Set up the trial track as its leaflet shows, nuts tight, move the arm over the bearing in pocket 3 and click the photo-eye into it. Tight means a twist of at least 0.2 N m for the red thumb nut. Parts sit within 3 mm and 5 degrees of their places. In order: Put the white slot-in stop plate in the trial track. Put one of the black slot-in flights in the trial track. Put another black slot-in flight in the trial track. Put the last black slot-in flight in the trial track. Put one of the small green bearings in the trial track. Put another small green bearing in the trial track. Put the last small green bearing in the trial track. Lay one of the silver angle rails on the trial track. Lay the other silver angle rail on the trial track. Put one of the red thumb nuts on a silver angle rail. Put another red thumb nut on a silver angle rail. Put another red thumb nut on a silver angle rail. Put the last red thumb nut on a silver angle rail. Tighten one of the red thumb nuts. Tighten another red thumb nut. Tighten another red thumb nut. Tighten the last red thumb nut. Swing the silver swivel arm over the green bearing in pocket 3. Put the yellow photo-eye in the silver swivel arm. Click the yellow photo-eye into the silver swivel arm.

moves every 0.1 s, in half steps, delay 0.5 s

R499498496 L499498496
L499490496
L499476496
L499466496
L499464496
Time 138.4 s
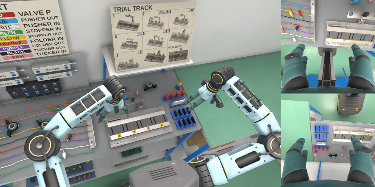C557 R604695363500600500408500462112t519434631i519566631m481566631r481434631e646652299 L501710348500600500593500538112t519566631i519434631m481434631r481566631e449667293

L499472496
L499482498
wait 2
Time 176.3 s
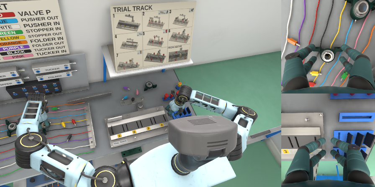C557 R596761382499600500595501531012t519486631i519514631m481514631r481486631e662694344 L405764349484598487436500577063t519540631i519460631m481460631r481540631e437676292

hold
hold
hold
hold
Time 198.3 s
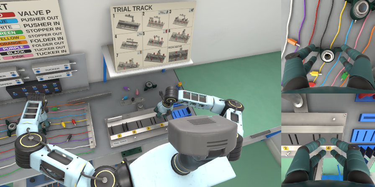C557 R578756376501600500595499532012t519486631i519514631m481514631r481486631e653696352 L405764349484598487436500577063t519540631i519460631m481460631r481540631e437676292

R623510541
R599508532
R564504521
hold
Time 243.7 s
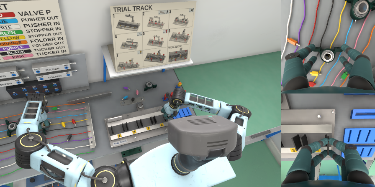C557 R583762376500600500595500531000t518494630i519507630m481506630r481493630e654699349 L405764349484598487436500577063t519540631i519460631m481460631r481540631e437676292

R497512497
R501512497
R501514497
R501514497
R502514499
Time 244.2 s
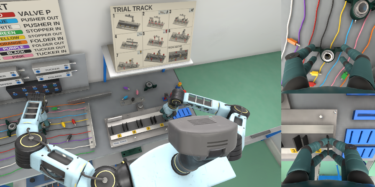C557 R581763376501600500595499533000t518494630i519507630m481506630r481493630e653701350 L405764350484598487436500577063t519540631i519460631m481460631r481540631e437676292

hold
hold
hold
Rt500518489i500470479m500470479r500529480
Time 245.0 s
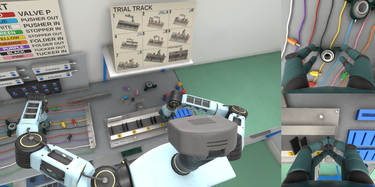C557 R581766375501600500594499533000t518494630i519507630m481506630r481493630e652702350 L405764349484598487436500577063t519540631i519460631m481460631r481540631e437676292

hold
R501500497m500503500
Rt500498500r500498500
Ri500501500m500502500
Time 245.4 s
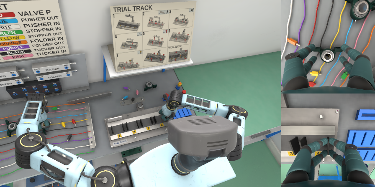C557 R581766376501600500594499533003t518491630i519510631m481509631r481490630e652702350 L405764349484598487436500577063t519540631i519460631m481460631r481540631e437676292

Rt500498501i500501500r500498501
Ri500501500
Rm500501500
Rt500499500i500501500
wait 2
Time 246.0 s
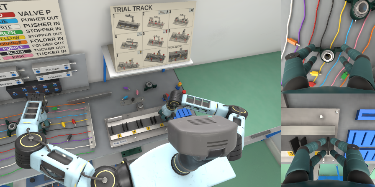C557 R581766375501600500594499533011t518486631i519514631m481514631r481486631e652702350 L405764349484598487436500577063t519540631i519460631m481460631r481540631e437676292

R502482499t500488500i500512500m500512500r500488500 L499498498
R504464499500498500500t500477500i500524500m500524500r500477500 L497496497
R516438503t500477500i500524500m500524500r500476500
R534420506500496500500
R565418512500494500500 L501498497
R592424518498490501500
R610432520498488501500
R613436522498488501500
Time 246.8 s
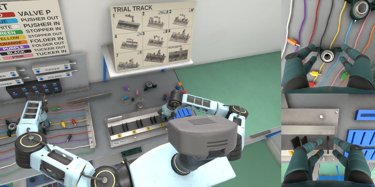C557 R581762376501600500594499533050t518466631i519532631m481532631r481468632e653700350 L404764349484598487436500577063t519540631i519460631m481460631r481540631e437676292

R601446519498490501500
R581456515498492501500
R552472510
R527484506
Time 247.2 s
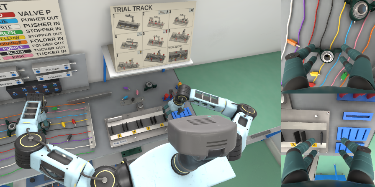C557 R591750378501600501593499537063t518460631i519540631m481540631r481460631e663690346 L404764349484598487436500577063t519540631i519460631m481460631r481540631e437676292

R511494501500498500500
hold
hold
hold
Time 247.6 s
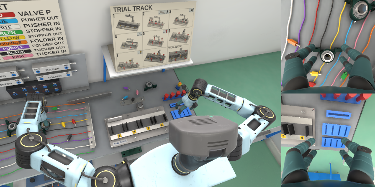C557 R606742381500600500591500542063t518460631i519540631m481540631r481460631e671680338 L404764349484598487436500577063t519540631i519460631m481460631r481540631e437677292

hold
L503506497
L505512496
L505514496
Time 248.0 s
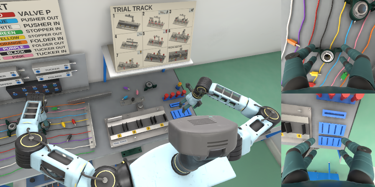C557 R608741382500600500590500543063t518460631i519540631m481540631r481460631e671679338 L404764349484598487436500577063t519540631i519460631m481460631r481540631e437677292

L503514497
L501518497
L501524497
L501528497
L501530497
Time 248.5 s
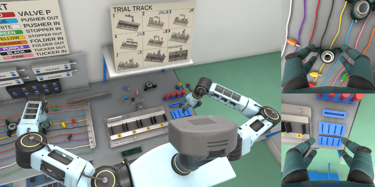C557 R608741382500600500590500543063t518460631i519540631m481540631r481460631e671679338 L405766349484598487436500577063t519540631i519460631m481460631r481540631e437677292

L501522497
hold
hold
hold
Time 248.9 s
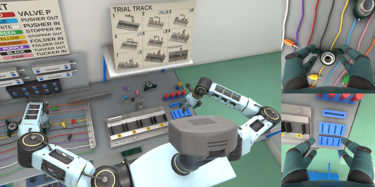C557 R608741382500600500590500543063t518460631i519540631m481540631r481460631e671679338 L405769349484598487436500577063t519540631i519460631m481460631r481540631e438679293

hold
Lt500488500i500512500m500512500r500488500
hold
Lt500488500i500512500m500512500r500488500
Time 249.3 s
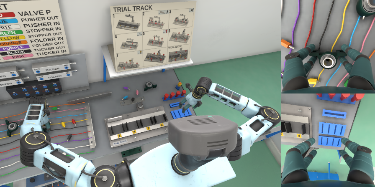C557 R608741382500600500590500543063t518460631i519540631m481540631r481460631e671679338 L405772349484598487436500577063t519540631i519460631m481460631r481540631e438681294

Lt500499499i500504499m500504499r500495499
Lt500492497i500515495m500519495r500481495
Lt500482493i500529488m500534487r500466488
Lt500476490i500536482m500543480r500457480
Lt500485494i500523488m500541482r500459482
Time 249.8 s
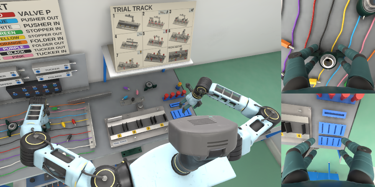C557 R608741382500600500590500543063t518460631i519540631m481540631r481460631e671679338 L405772349484598487436500577041t519528631i519471631m481467632r481533631e438681294

Lt500514506i500479509m500507500r500493500
Lt500515507m500508500r500492501
Lm500509500r500490500
Lm500512499r500488499
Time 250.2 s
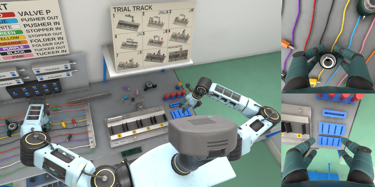C557 R608741382500600500590500543063t518460631i519540631m481540631r481460631e671679338 L405772349484598487436500577000t519511625i519497622m481469631r481531631e438681294

Lm500513499r500486499
Lm500514498r500485498
Lm500516497r500484497
Lm500517497r500483497
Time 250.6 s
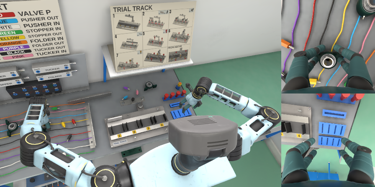C557 R609741382500600500590500543063t518460631i519540631m481540631r481460631e671679338 L405772349484598487436500577028t519524631i519479630m481468632r481532632e438680294

L501498497m500518496r500481496
L501480497m500519496r500480496
L506460498500504500500m500520495r500479495
L530444503499520496500m500522494r500478494
L563442504497540491500m500523494r500477494
L597454508495562485500m500524493r500476493
L620468513494578481500m500525493r500475493
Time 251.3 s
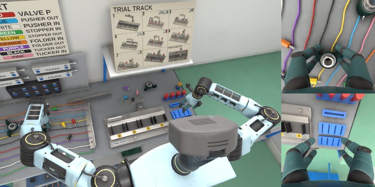C557 R608741382500600500590500543063t518460631i519540631m481540631r481460631e671679338 L405772349484598487436500577032t519525631i519476631m481469632r481531632e438680294

L633476513493586479500m500526492r500473492
L640480515495590478500m500527491e500484506
L639480513497592478500m500528491r500471491
L641482512497592480500m500529490r500470490
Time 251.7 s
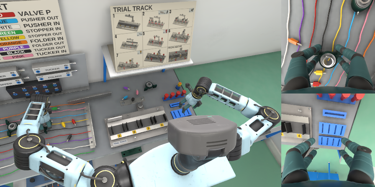C557 R608741382500600500590500543063t518460631i519540631m481540631r481460631e671679338 L412764350485598488450503587033t519525631i519476631m481469632r481531632e436675289

L641482512499592479500m500530490r500469489
L642482514500592481500m500531489r500468488
L642480514502594480500m500532489r500467488
L641482512504594482500m500533488r500467487
